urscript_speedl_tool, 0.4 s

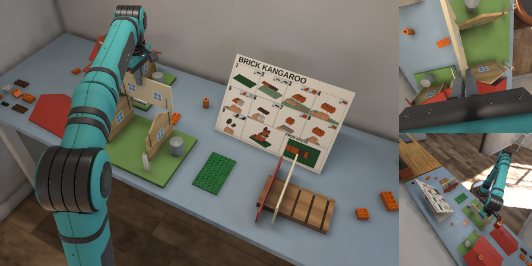R -203 737 917, 0 100 0, -47 0 -88, 5. Base. Camera 977, 0 74 68, 100 0 0

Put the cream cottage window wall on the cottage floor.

speedl(in_tool([-0.001, 0.000, 0.020, 0.00, 0.00, 0.00]), a=5)
rq_move(255)
set_base([0.000, 0.000, 0.000])
